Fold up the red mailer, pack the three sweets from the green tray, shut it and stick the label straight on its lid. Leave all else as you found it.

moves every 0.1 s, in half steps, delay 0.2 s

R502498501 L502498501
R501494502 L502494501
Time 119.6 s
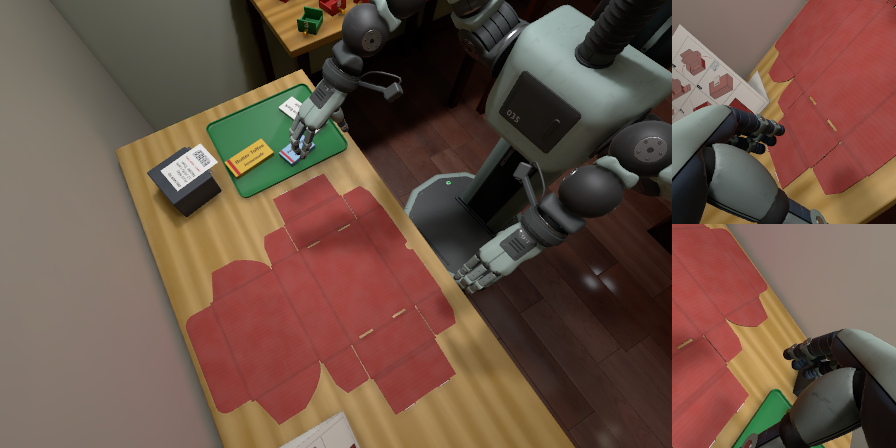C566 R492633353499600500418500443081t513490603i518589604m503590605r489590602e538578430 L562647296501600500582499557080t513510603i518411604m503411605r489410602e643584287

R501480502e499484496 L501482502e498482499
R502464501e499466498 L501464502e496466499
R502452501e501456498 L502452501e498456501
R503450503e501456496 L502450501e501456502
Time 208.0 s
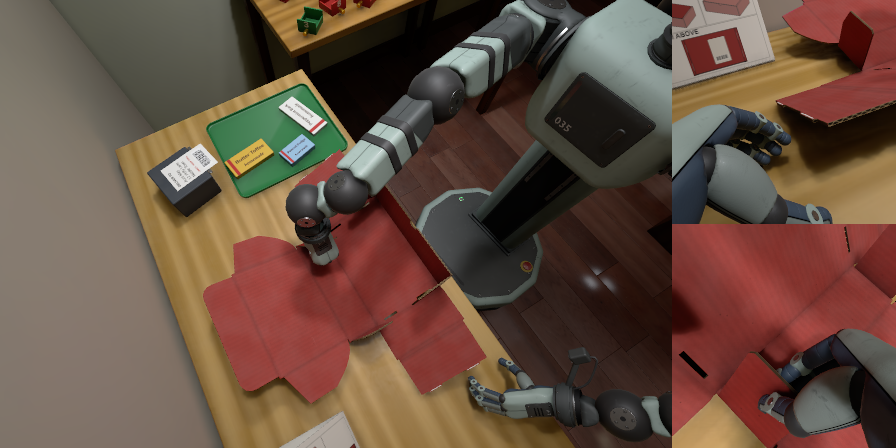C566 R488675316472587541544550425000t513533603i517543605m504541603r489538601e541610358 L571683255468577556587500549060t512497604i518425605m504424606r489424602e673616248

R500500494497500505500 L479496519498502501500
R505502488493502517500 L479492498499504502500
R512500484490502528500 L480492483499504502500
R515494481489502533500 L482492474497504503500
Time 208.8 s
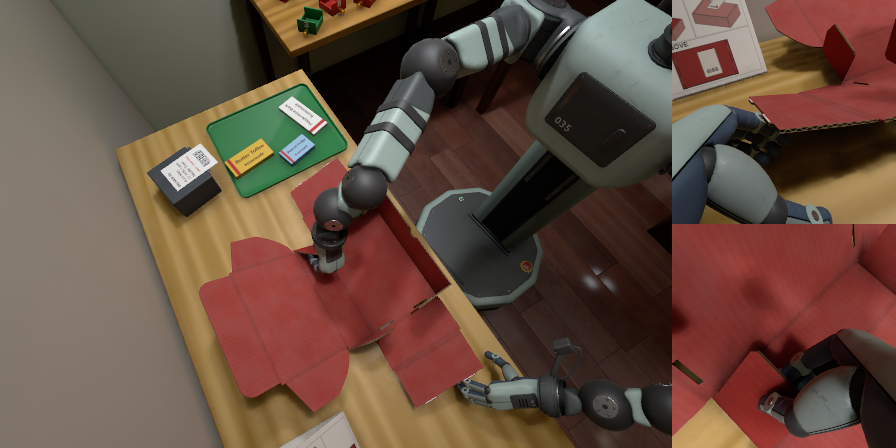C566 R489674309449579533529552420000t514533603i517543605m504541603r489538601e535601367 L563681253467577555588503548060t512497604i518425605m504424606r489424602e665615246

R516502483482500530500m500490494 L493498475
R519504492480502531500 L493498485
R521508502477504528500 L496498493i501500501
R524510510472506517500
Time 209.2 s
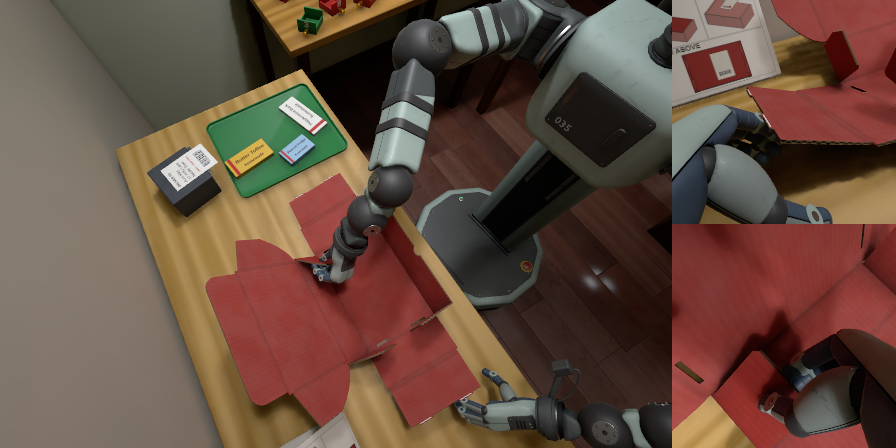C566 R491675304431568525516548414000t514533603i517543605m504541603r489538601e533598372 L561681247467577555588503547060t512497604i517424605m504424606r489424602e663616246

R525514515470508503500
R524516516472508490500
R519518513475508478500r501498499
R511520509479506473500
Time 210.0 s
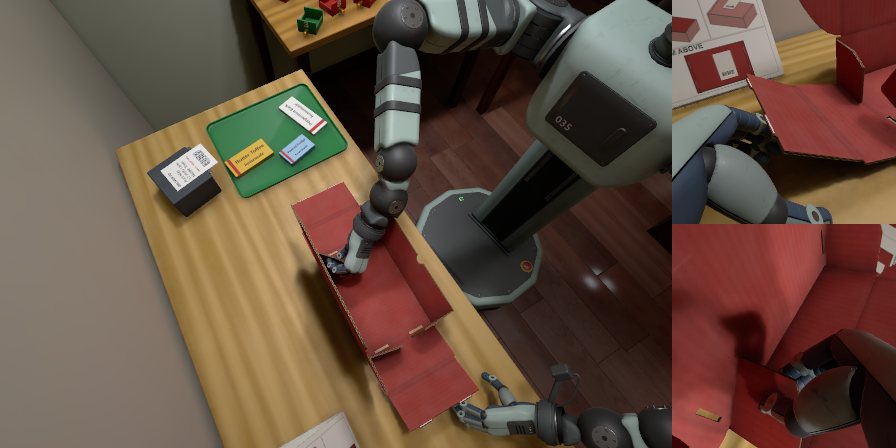C566 R497679306437577507507515401000t513533603i517543605m504539602r491536600e526602387 L561681246467577555588503547060t512497604i518425606m504424606r489424602e662616246

R501514504503498495500m500492496r500498499 Li501499500
hold
hold
Rr501500500
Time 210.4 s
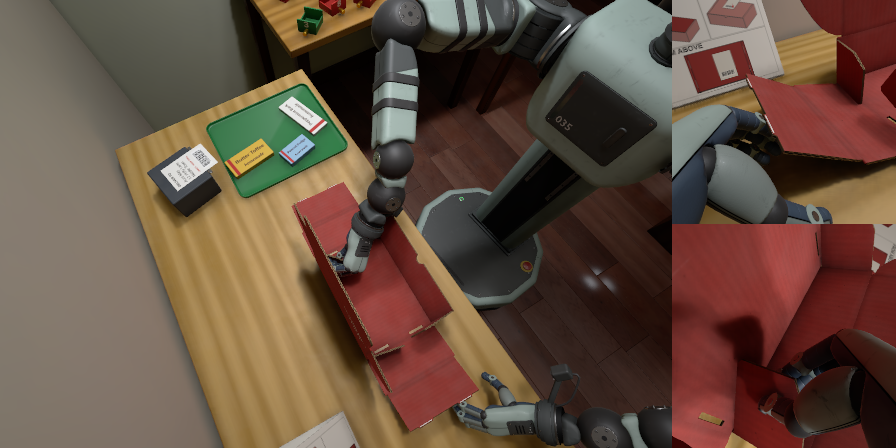C566 R497679306437578507507514401000t513532603i517543605m504539602r490536601e526602387 L561681246468577555588503547060t512497604i518425605m504424606r489424602e662616246

hold
R499516504500498485500 L496496499501504502500i500499500
R497518505500498471500r500498498 L493494496499506502500
R495520506499500461500 L491494497499508502500
R495520506498500459500 L488492495499508502500i500499500r500499500
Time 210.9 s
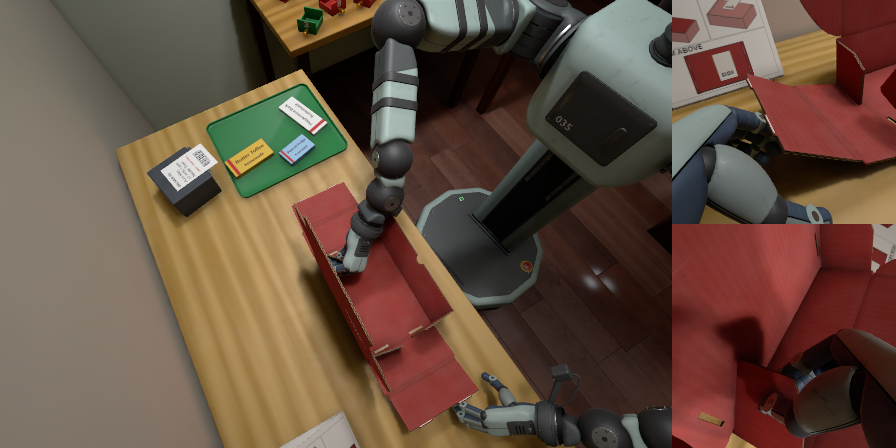C566 R497679306442581506508513401000t513532603i517543605m505539602r491536601e525602388 L561681245468576556589504546060t512497604i518424605m504424606r489424602e661616246

R495520506498498459500m500493496r500501500 L489490497497506503500t500504500i500495500m500496500r500496500
R495520506498498459500 L490488503t500507500i501490499m500493499r500492500
R496520507498498459500t505533479i499480488m500494497 L496484522494492502500t500510500i501486498m500490500r500490500
R498520507498498459500 L503478543492478500500t500510499i501487498m500489500r500490500
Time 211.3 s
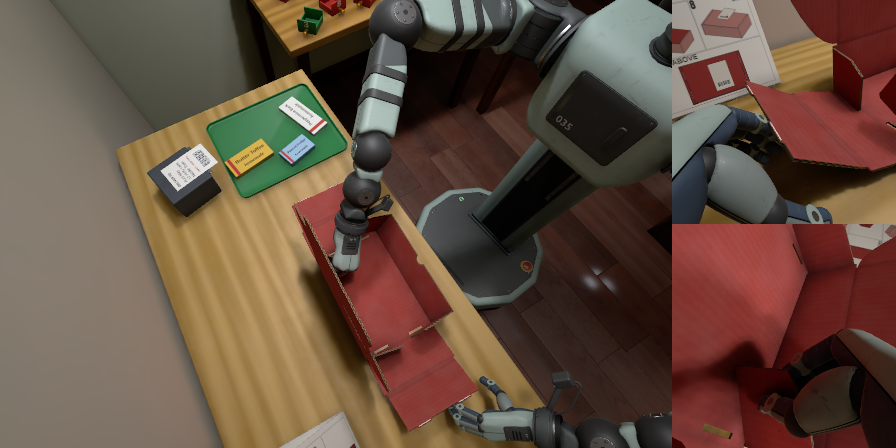C566 R497679306466594503510507401000t513532603i517544605m504539601r491535599e524605390 L559679245469577556591507542064t512499604i517422606m503422606r489422603e659615246

R498520507498498459500 L507476558490470501500i501491497
R498522507497498457500 L507478565488468502500i501495497
R500524506499498456500 L503482558484470503500i501498499r500499500
R500526506499500456500 L496486549478474503500
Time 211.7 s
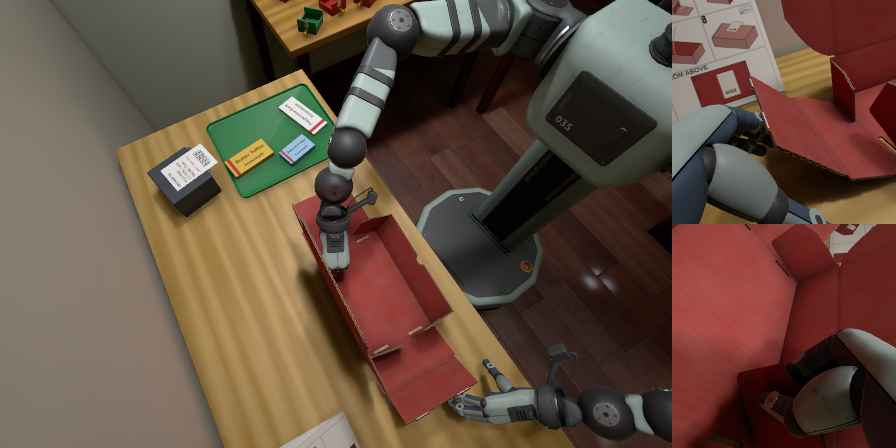C566 R496679306492600499512500401000t515534603i516544605m503539602r491536599e524609388 L559675254459580545582510556080t512510603i518408603m503411606r489411603e666614246

R502528506499500456500 L492490544475476501500i500498499
R502530506499500456500 L490492543473476502500i500499499
R506530505502502466500 L489492541473474500500i500500499
R510532505 L487494541474474495500
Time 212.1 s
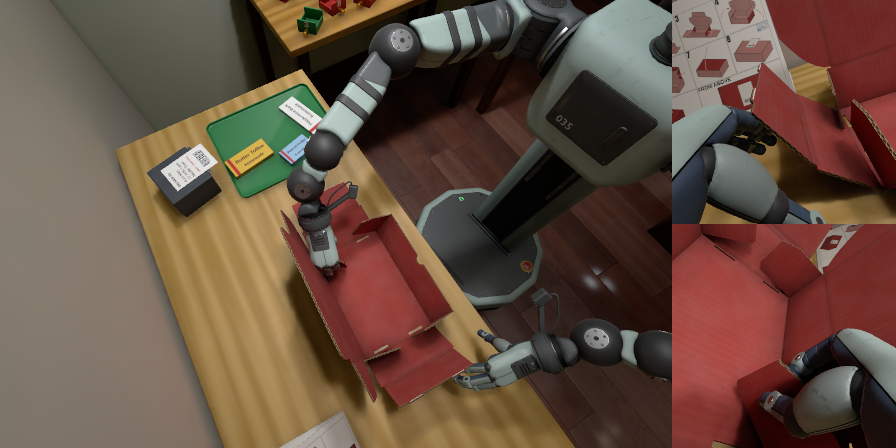C566 R496678306519598496513493401000t515534602i516544605m503539602r491536600e526615381 L558672264451584523569522569080t512510603i518408603m503410605r489410603e661612246

L486498538479478494500i501500500
L484496530484484494500
L485498525486488494500e354456556
R514534506504502493500 L484496524488486493500e344424591
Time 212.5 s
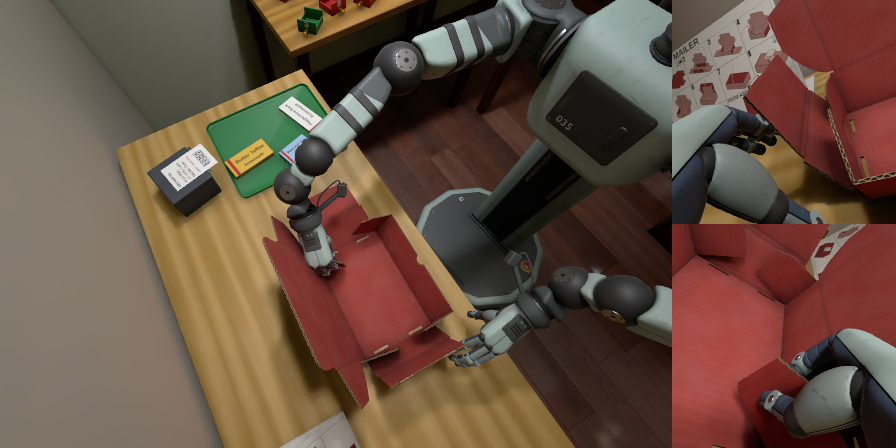C566 R495678306526596495513491401000t515535602i516545605m503540602r491536600e527616379 L557671271451587501559532574080t512510603i518410604m503410605r489410603e643607248

R514534506506502498500 L484494522488484493500e352400626
R516536506507502504500 L487490512485484492500e383406644
R516536506507502508500 L489490505483482493500e415440628
R516538504508502514500 L492494502i500499499e453478579
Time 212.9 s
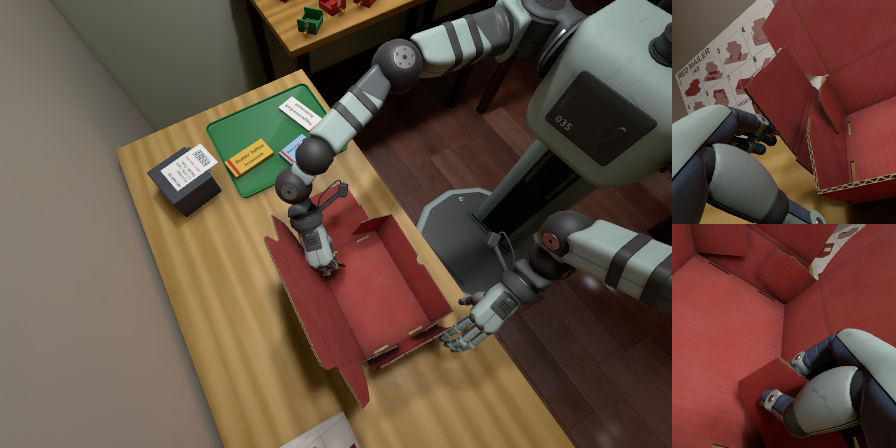C566 R495678306523597495513492401000t515535602i516545605m503540602r491536600e526615381 L554670276455589487553538576080t512510603i518411604m503410605r489410603e607588274

R513540502510502518500e494506514 L497500497496494499500e480494531
R513542502511502522500e498510513
R513542500509500524500e497504511 L499502496
R511542501509500524500e497502509 Li501496499
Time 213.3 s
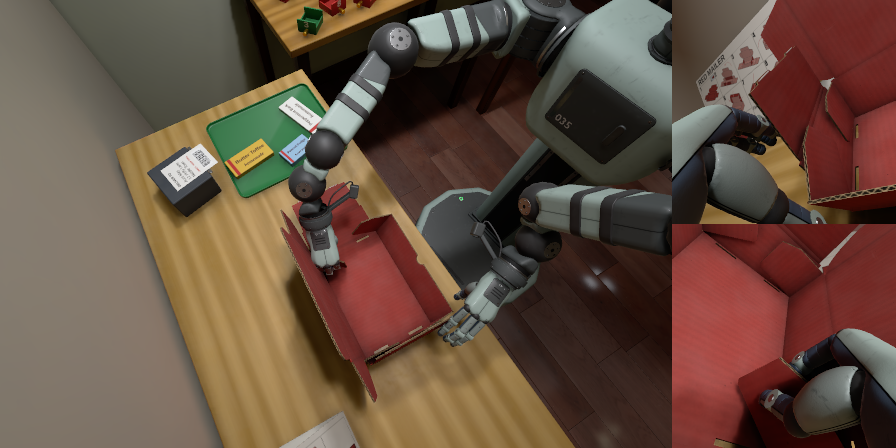C566 R496679306507600496513495401000t515535602i516545605m503540602r491535600e524613387 L553669277458588478548542577080t512510603i518413605m503410605r489410603e600585284

R508544500511500524500
R504540499510500514500 Li501496498
R502538499509500503500
hold
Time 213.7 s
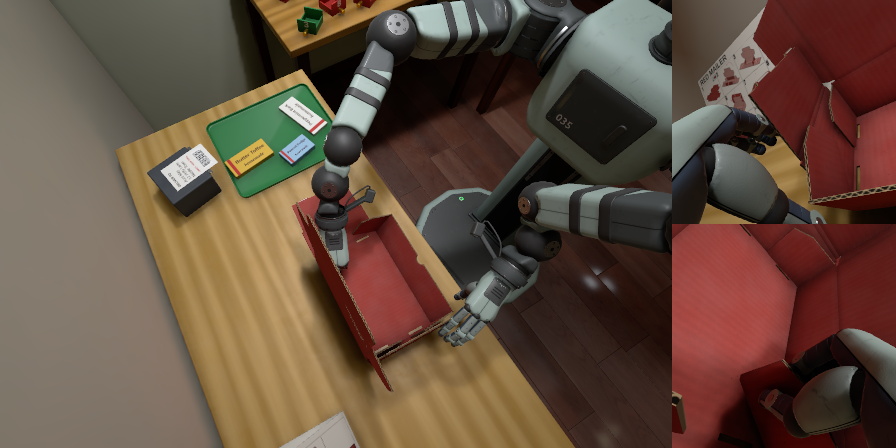C566 R497681306486599498512500401000t516535602i516545605m503540602r491535600e524610391 L553669277458588478548542577080t512511603i518410604m503410605r489410603e600585284

R501538502 Li500499500
hold
Li500501500
L498504494i500503501
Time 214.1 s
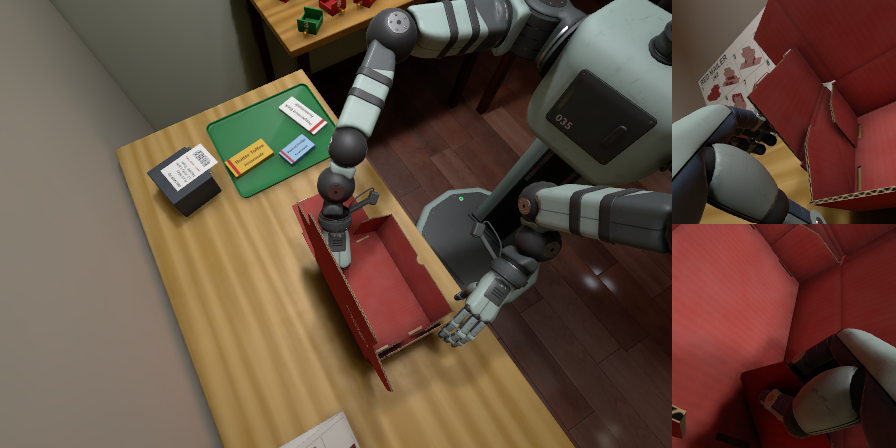C566 R497681306484599499512501401000t516535602i516545605m503540602r491535600e524610391 L553669277458588478548542577080t512511603i518407603m503410605r489410603e600585284

L497506490
L497508489i500502500
Li500503501
Li500503501
Li500504501
